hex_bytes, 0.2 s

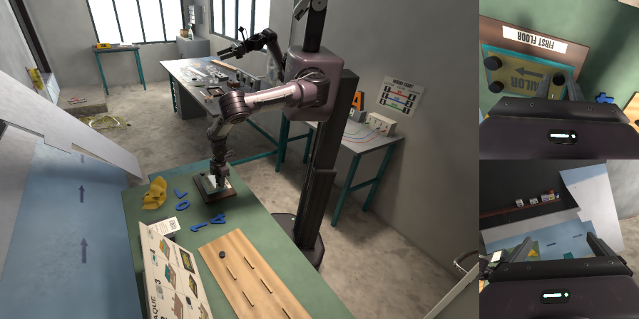R -96 290 1404, -93 29 -21, -22 2 98, 110. L -85 807 956, 0 100 0, 57 0 -82, 34. Base. Camera 878, 1 57 82, 100 -2 0

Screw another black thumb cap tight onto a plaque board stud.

7FF8027F88008008000008077FE7FB7FE8007D5B1B800800800
